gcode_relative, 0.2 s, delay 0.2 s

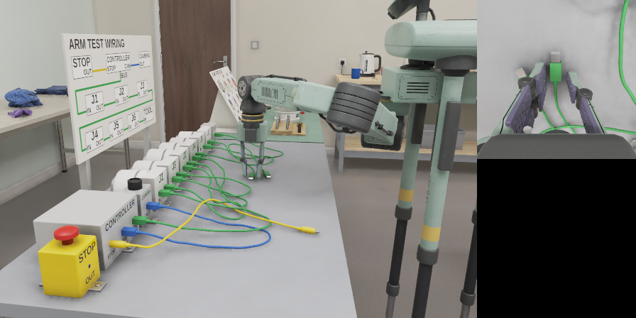R 600 54 23, 0 0 -100, 100 0 0, 30. Base. Camera 462 1211 398, 15 -95 -28, -99 -15 0

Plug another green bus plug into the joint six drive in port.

G91 G1 X0.1 Y-0.1 Z-0.5 A0.0 B0.0 C0.0 S0.0
